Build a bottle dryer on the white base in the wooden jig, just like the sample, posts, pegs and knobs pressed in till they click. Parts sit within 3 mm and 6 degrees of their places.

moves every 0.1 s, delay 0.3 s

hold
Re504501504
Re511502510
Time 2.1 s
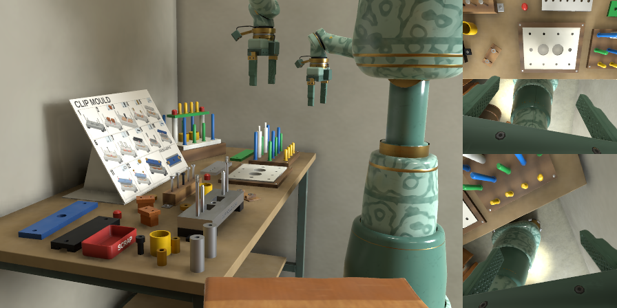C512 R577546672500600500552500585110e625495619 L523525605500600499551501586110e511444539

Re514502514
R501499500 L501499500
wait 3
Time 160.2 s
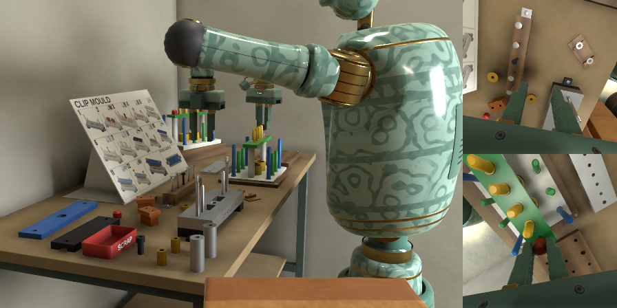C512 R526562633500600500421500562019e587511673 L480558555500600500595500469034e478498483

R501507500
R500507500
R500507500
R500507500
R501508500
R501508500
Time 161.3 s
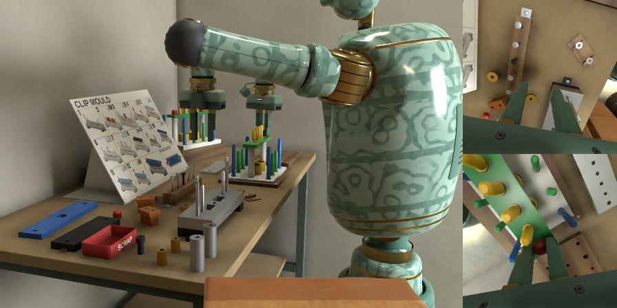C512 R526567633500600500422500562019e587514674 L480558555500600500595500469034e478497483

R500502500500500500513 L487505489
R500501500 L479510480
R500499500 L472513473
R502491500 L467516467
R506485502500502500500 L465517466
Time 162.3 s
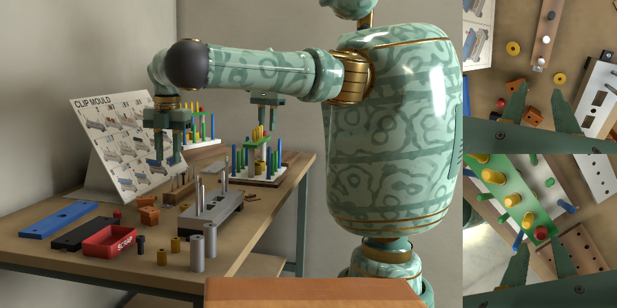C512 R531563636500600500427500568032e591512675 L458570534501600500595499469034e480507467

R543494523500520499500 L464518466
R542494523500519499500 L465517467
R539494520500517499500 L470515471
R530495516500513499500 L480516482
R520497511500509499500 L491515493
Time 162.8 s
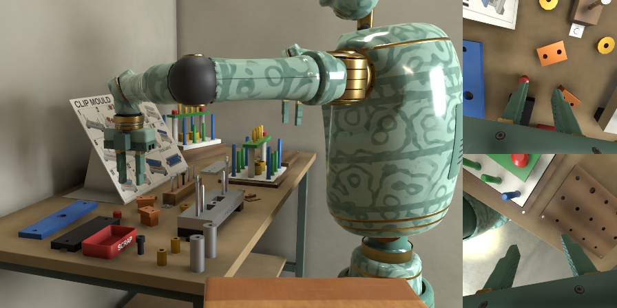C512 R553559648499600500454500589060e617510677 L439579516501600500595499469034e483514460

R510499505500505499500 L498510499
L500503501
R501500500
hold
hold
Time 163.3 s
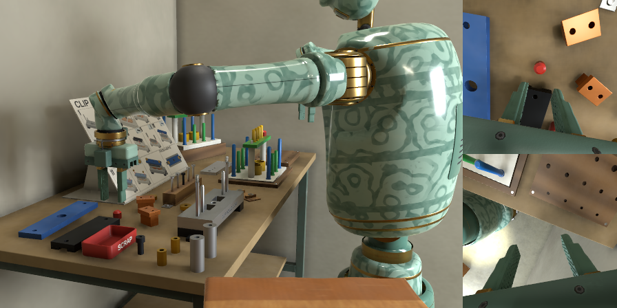C512 R564558654500600500471500596060e634511674 L432586509500600500595500469034e483518460

hold
hold
L501500501
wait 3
L501502507
L502506513
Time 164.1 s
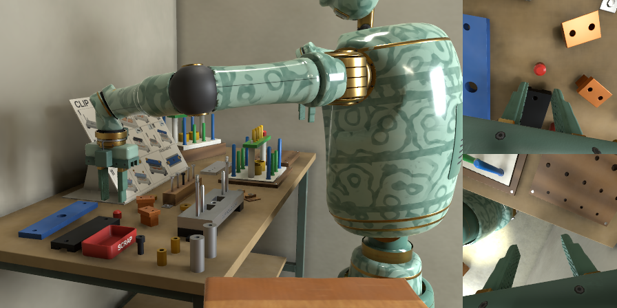C512 R565558654501600500471500596060e634511674 L432586510500600500595500469034e483518460

L502514513
L502522509e497506508
L502524504
L500519501
L500510500
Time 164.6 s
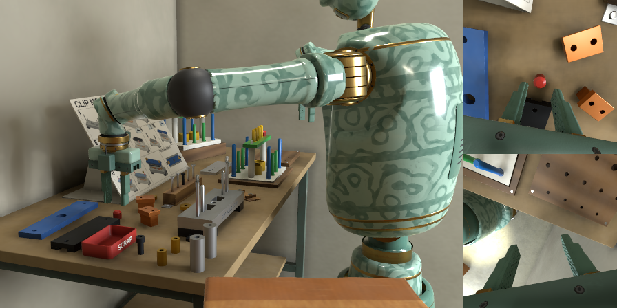C512 R565558654501600500471500596060e634511674 L432589514500600500595500469034e482520463

hold
hold
L500499500501500500466
hold
L501500499500500500500
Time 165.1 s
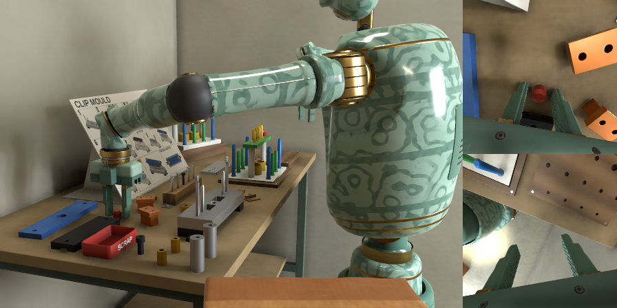C512 R565558654501600500471500596060e634511674 L433598515500600500595500469034e481522465

hold
L501498500
L500491500
L500481500
L503468502
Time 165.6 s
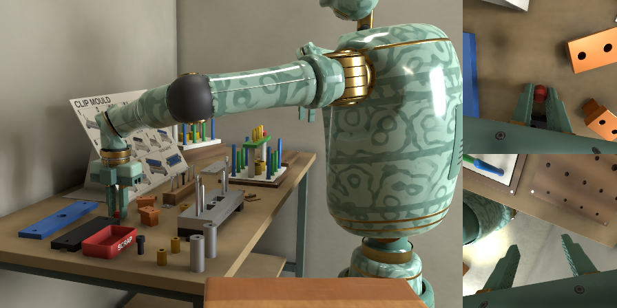C512 R565558654501600500471500596060e634511674 L433597515500600500595500469018e481522465

L507460506
L518464517
L530476529
L537484537
L538489538e494489516
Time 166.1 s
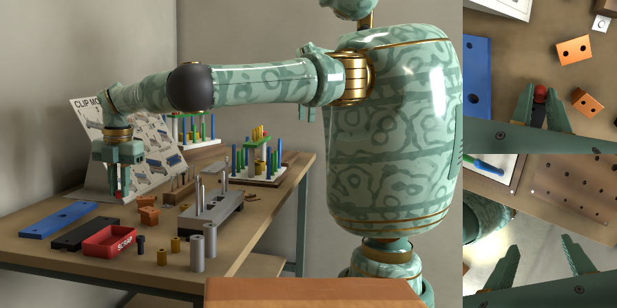C512 R565558654501600500471500596060e634511674 L434585516499600501595501469018e482517463

L538490538
L539490539
L539490538
L538491538
L538491538
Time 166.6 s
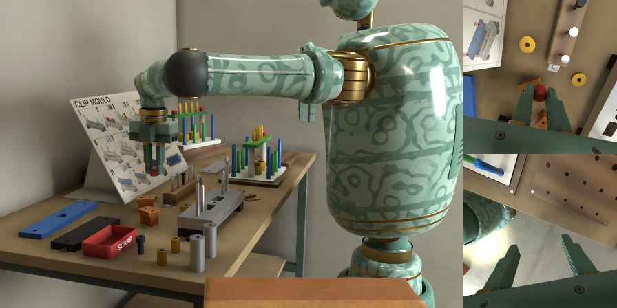C512 R565558654501600500471500596060e634511674 L454576536499600500595501469018e480511468

L538490538
L538490538
L538491538
L538491537
L537490537
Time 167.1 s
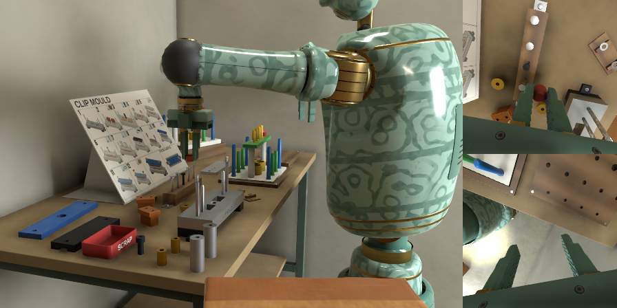C512 R565558654501600500471500596060e634511674 L474571557499600500595501469018e477506484

L538490538
L538491538
L538491539500500500500
L537491537
L535491536
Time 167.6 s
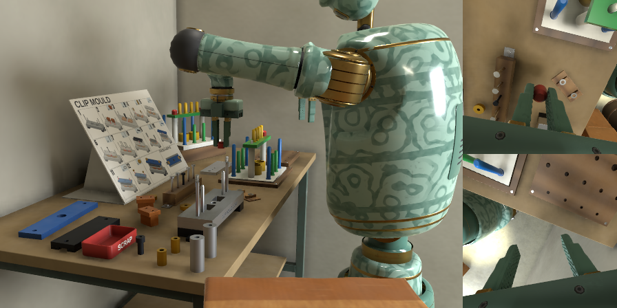C512 R565558654501600500471500596060e634511674 L494566578500600500595500469018e478500506

L532492533
L523497523
L513502513
L505503505
hold
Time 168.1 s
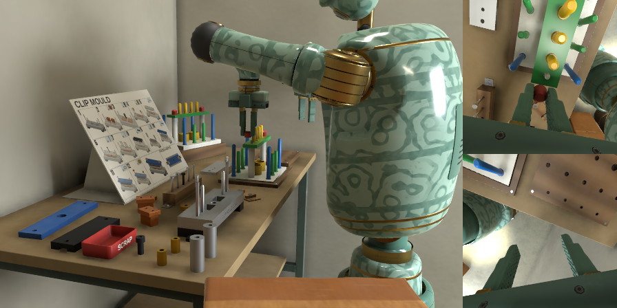C512 R565558654501600500471500596060e634511674 L513561597500600500595500469018e487496529

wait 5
L500500499
hold
hold
hold
L500502500
L500504500
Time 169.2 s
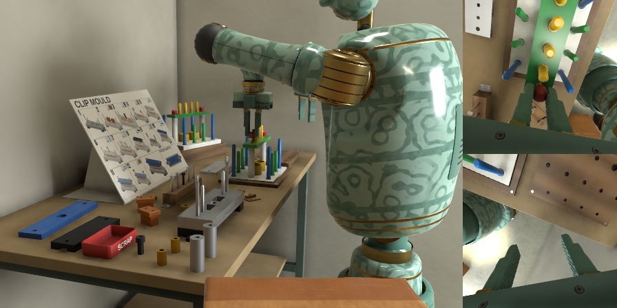C512 R565558654501600500471500596060e634511674 L515563599500600500595500469018e489496532

L500506500
L500507500
L500507500
L500508499
L500508499
L500508499
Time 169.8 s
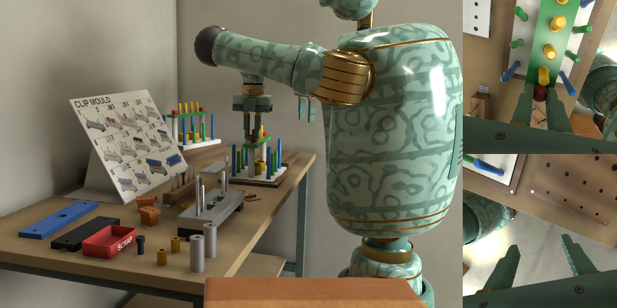C512 R565558654501600500471500596060e634511674 L515565599500600500595500469018e489498533

L500508499
hold
hold
L500504499
L500502499499500500514
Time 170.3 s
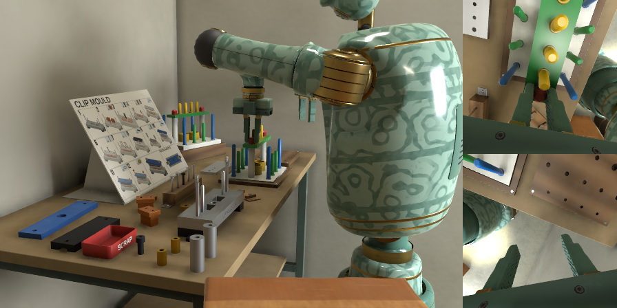C512 R565558654500600500471500596060e634511674 L515567599499600501595501469018e489499533

R500499500 L500501499
hold
hold
L500498499
L500493499
L500487497
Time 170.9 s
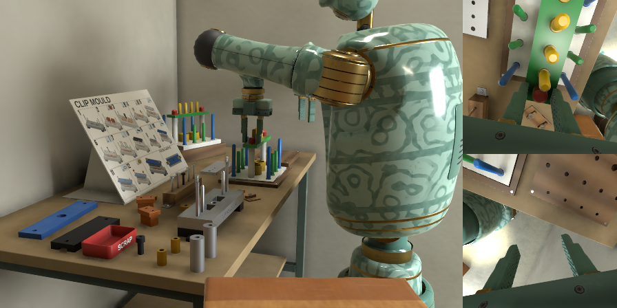C512 R565558654501600500471500596060e634511674 L515568599500600500595500469032e489499533

L498488487500495500500
L496492475500489500500
L494494466500485499500
L493494462500484499538
L492494460500483500500
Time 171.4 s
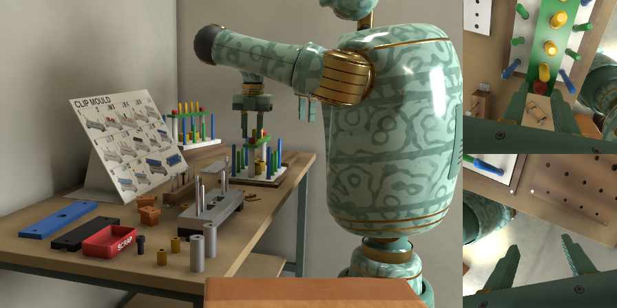C512 R565558654501600500471500596060e634511674 L515564598499600500595501469032e488496531

L493495459500483500500
L493495459499483499500
L493495461499484499500
L493495462499484500500
L494495466499486500500
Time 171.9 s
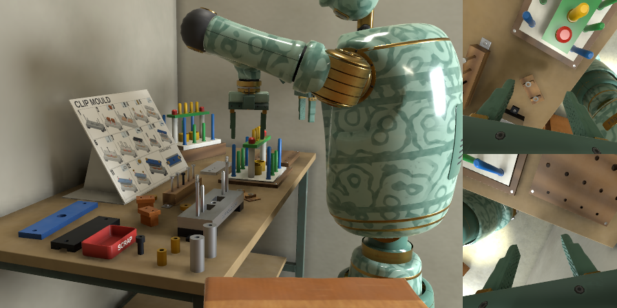C512 R565558654500600500471500596060e634511674 L511561577499600501600501500070e482489512

L495496474499489500500
L497498483499493500500
L499499492
L500499498500499500500
hold
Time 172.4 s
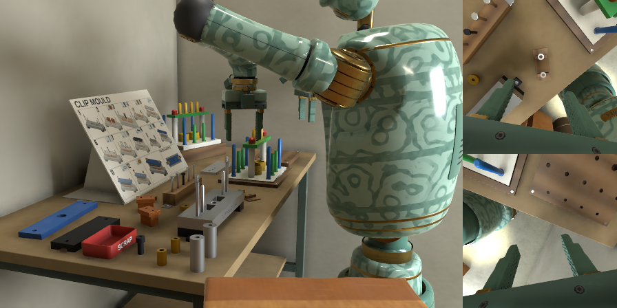C512 R565558654500600500471500596060e634511674 L507558559500600501597500526070e481485494

L500500499
hold
hold
hold
hold
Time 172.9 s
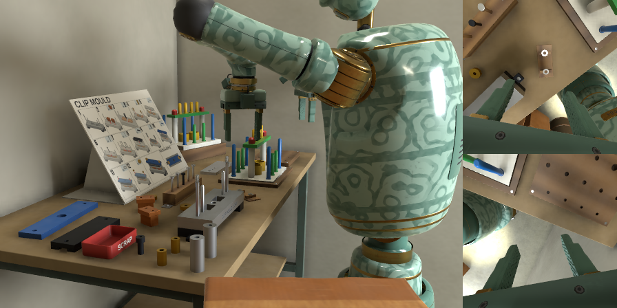C512 R565558654501600500471500596060e634511674 L507558557500600500596500529070e482484492

hold
hold
hold
hold
hold
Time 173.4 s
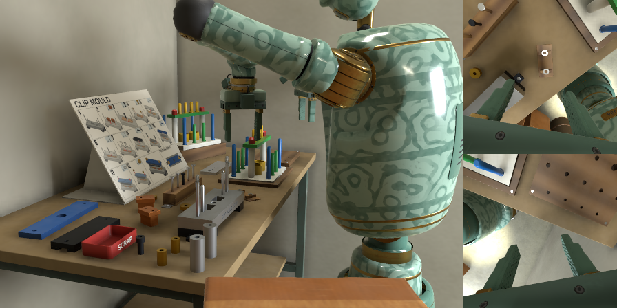C512 R565558654501600500471500596060e634511674 L507558557500600500596500529070e481484492

hold
hold
hold
hold
hold
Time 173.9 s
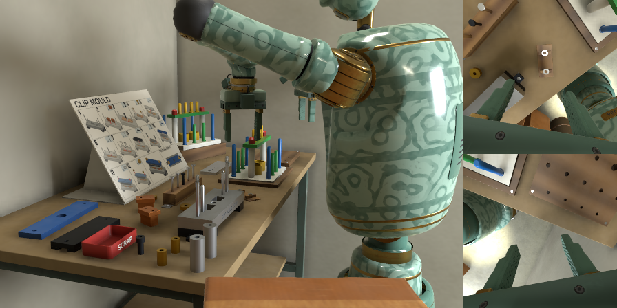C512 R565558654501600500471500596060e634511674 L507558557500600500596500529070e481484492

done
